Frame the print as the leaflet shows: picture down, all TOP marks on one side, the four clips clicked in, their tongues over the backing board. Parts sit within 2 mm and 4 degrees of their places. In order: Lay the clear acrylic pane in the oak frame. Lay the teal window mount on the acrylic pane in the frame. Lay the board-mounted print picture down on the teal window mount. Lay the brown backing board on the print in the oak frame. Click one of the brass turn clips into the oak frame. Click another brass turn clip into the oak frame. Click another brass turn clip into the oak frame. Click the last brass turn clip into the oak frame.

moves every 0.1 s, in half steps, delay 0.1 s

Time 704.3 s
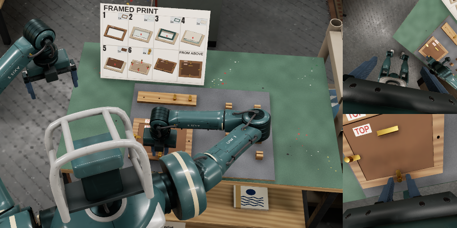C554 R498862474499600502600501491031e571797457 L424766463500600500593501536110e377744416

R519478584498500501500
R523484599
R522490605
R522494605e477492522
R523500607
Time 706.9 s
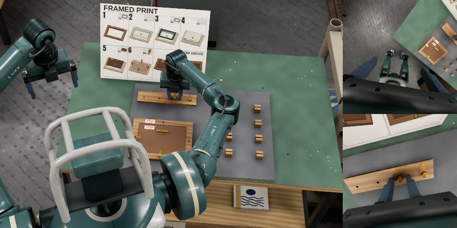C554 R511866536499600500600501492031e549799472 L425766463500600500593501536110e377744416

hold
hold
hold
hold
hold
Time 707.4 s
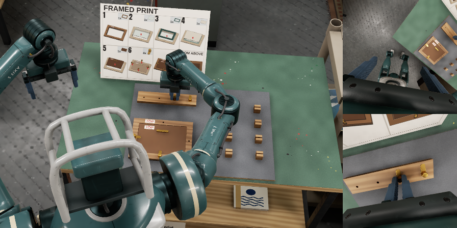C554 R511866536499600500600501492011e549799472 L425766463500600500593501536110e377744416

hold
R500490500
R500482500500502500500
R499476498500518500500
R498476494500536500500
R498478491500554500500
R495482488500566500500
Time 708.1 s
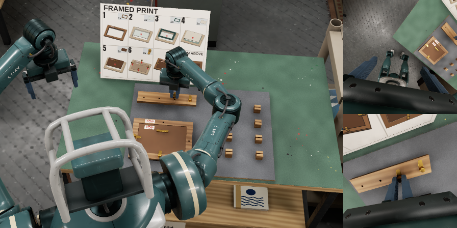C554 R511861535500600500596501474011e551797471 L424766463500600500593501536110e377744416

R495484488500572500500
R495484488500572500500
R494486487498572501500
R491490484498572501500
R491496481500572500500
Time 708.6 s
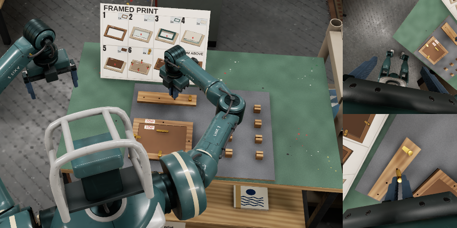C554 R510857532499600500565501424011e553796471 L425766463500600500593501536110e377744416

R492498478500572500500
R493500477500572500500
R490500477498572501500
R490502477498572501500e512496492
R490502477500572500500e512496492
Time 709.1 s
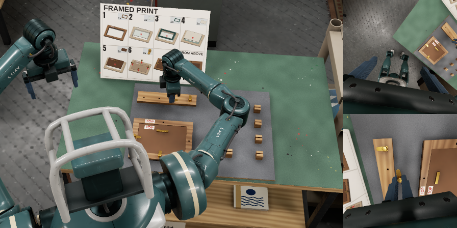C554 R507856526499600500504500400011e556796469 L425766463500600500593501536110e377744416

R490502477500572500500e512500492
R490502477500572500500e510500494
R493500477500572500500
R492500475499572498500
R490502477497572500500
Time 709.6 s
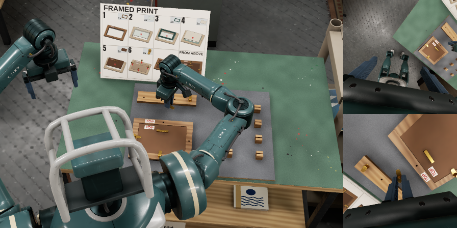C554 R505856520499600501441500419011e559796467 L424766463500600500593501536110e377744416

R490502477500572500500
R490502477500572500500
R490502477500572500500
R490502477500570500500
R492504475500566500500
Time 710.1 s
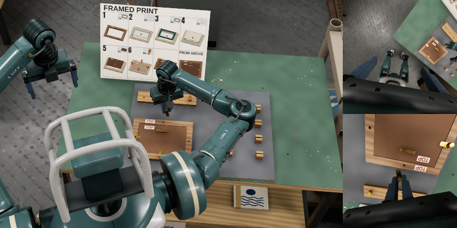C554 R503857514499600501404499473011e561797465 L425766463500600500593501536110e377744416

R492510475500546500500
R493516480500522500500
R495512488
hold
hold
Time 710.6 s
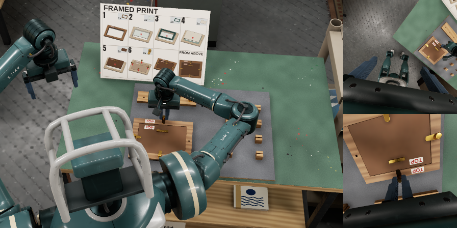C554 R501859508499600501400499508011e563798464 L424766463500600500593501536110e377744416

R500506500
R497512500500502500500
R497516500
R498516501
R500516500
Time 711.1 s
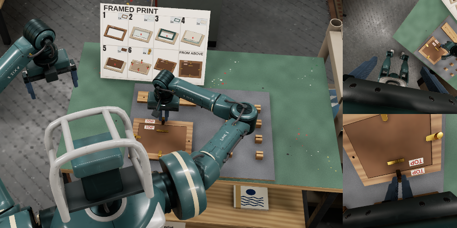C554 R500862508499600501400499509011e562799464 L424766463500600500593501536110e377744416

R500512500
R500508500
R500504500
R500502500
hold
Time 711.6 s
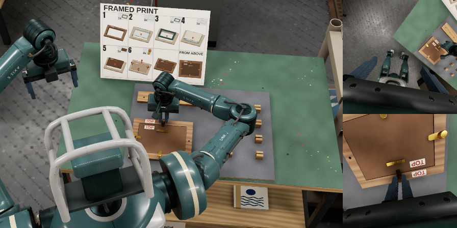C554 R500864508499600501400499509011e562800464 L425766463500600500593501536110e377744416

hold
R500506500
R500512500
R500512500
R500512500499500498520
hold
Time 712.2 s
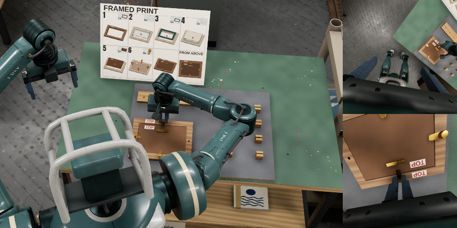C554 R500865508499600501400499509011e561800464 L425765463500600500593500536110e377744416

hold
hold
hold
hold
hold
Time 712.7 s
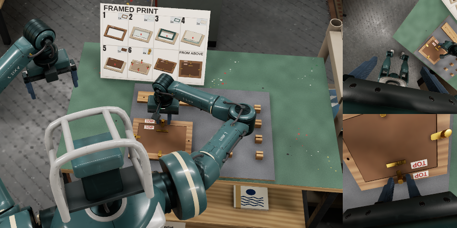C554 R500866508500600501400500509030e561801465 L424766463500600500593501536110e377744416

hold
R500488500
R503476503
R514468517
R530466532
R550472549498500501500
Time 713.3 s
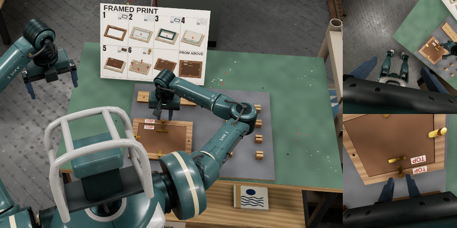C554 R502861511500600501400500509031e562799464 L424766463500600500593501536110e377744416

R563480564
R570492569
R569502567
R561508561502498499500e485494513
R551508553
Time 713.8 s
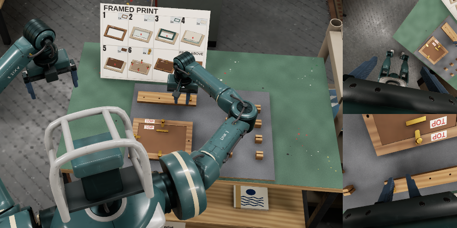C554 R520859529499600499400499508031e561797466 L425766463500600500593501536110e377744416

R537504537
R521502521
R509500511
hold
hold
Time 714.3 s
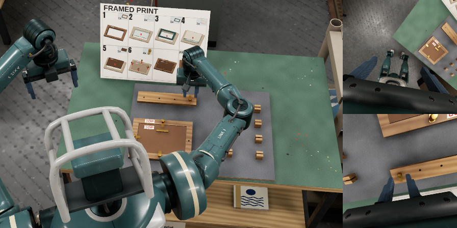C554 R526859535500600500400500508031e558797467 L424766463500600500593501536110e377744416

hold
R500506500
R500514500
R500522500
R500528500
R500524500
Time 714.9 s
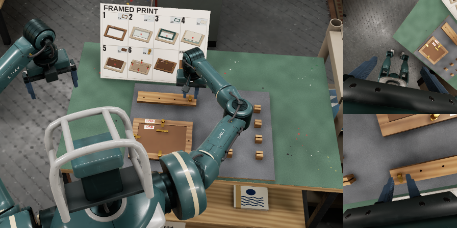C554 R526862535500600500400500508031e558798467 L425766463500600500593501536110e377744416

R500516500
hold
hold
R498500501500500500470
hold
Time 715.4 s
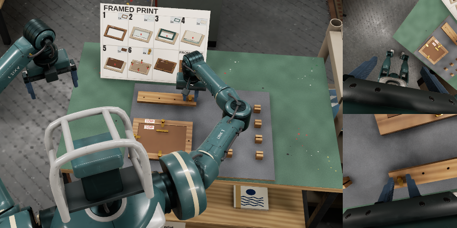C554 R526866535500600500400500508031e558799467 L425766463500600500593501536110e377744416

R500500500
hold
hold
hold
hold
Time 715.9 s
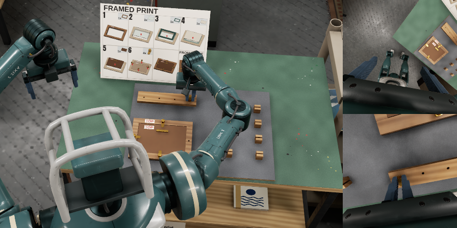C554 R526866535500600500400500508011e558799467 L424766463500600500593501536110e377744416

hold
R500492500
R502484499500498500500
R499474490500486500500
R499466480500470500500
R497466466500454500500
R496472453498440501500
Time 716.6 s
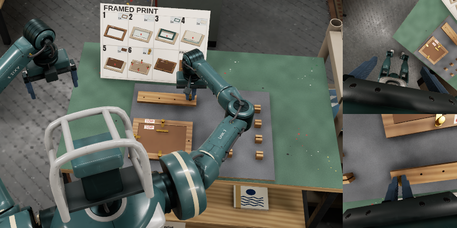C554 R526861533500600501400500497011e560797466 L424766463500600500593501536110e377744416

R496484443498434501500
R496492437498434501500
R495500430500434500500
R497504429500432500500
R497504429498432501500
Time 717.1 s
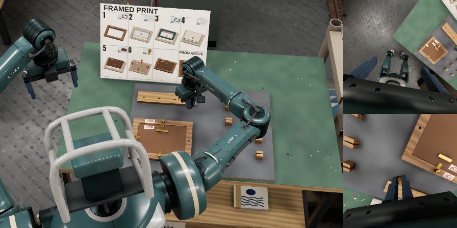C554 R525856517500600501419501441011e571795457 L425766463500600500593501536110e377744416

R494504429497434500500
R494504429497434500500
R497504429498434501500
R496506432500442500500
R496510437500452500500
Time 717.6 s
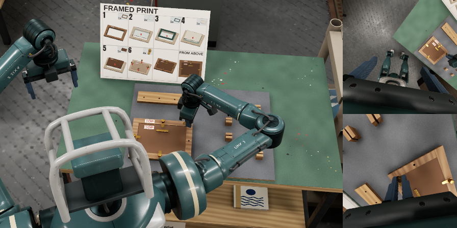C554 R524857496500600501474501403011e581792446 L424766463500600500593501536110e377744416

R498512454498472501500
R498514470
R498510486
hold
hold
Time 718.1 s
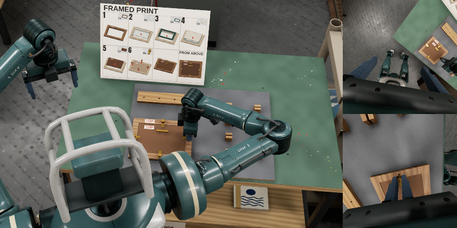C554 R523860487499600501491501400011e583791442 L425766463500600500593501536110e377744416

R503506503502498499500
R501514504
R501518504
R500514503
R500510500
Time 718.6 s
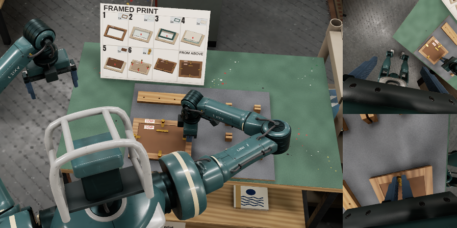C554 R524863488500600501492501400011e583792443 L425766463500600500593501536110e377744416

R500506500
hold
hold
hold
R500508500
R500514500
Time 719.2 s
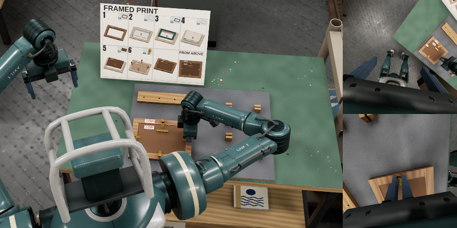C554 R524864488500600501492501400011e583792443 L424766463500600500593501536110e377744416

hold
R501510502499500498520
hold
R501508502500500500500
hold
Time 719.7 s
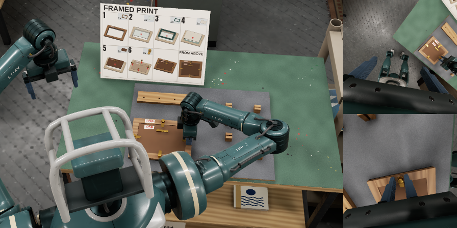C554 R524866488500600500492500400027e582793444 L425766464500600500593501536110e377744416

R500498497
hold
hold
hold
R500484500
R496468501500500500540
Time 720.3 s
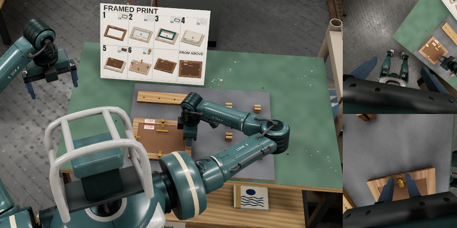C554 R524866488500600501492501400031e582793444 L425766463500600500593501536110e377744416

R474452504500500500540
R450444506500500500540
R430440508500500500540e465500549
R417438508500500500540e456496559
R412438508500500500540
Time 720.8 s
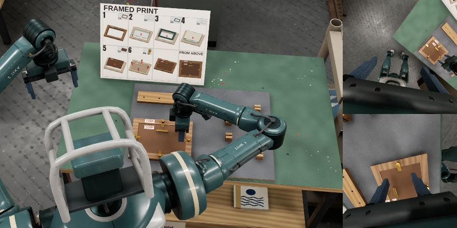C554 R515853489500600501492501400061e579792449 L425766463500600500593501536110e377744416

R414442508499500498540
R424448507
R437456507
R456470504
R471482504
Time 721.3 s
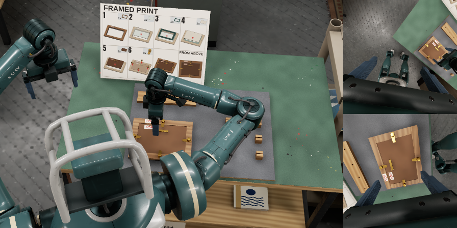C554 R494839490501600501492501400106e564791464 L424766463500600500593501536110e377745416

R487492500
hold
R500500500
hold
hold
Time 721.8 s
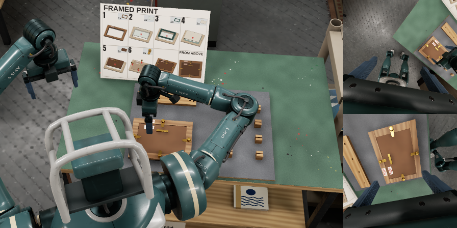C554 R490836491500600501492501400110e561790466 L425766463500600500593501536110e377745416

hold
hold
hold
hold
hold
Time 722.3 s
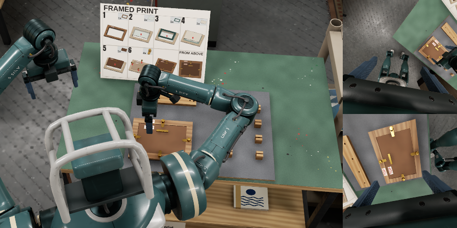C554 R490836491500600501492501400110e561790466 L425766463500600500593501536110e377745416

done
